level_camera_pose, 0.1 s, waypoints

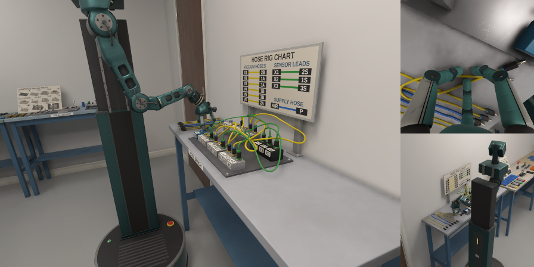R 17 329 1138, 12 99 4, -97 12 -21, 21, tips 0 -19 153, 16 9 153, -16 9 153. Base. Camera 1230, -2 30 95, 100 6 0
R504582534512599504403512479021t500500500i500500500m500500500 B500500500

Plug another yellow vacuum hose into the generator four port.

R504582535512599504403512479021t500501500
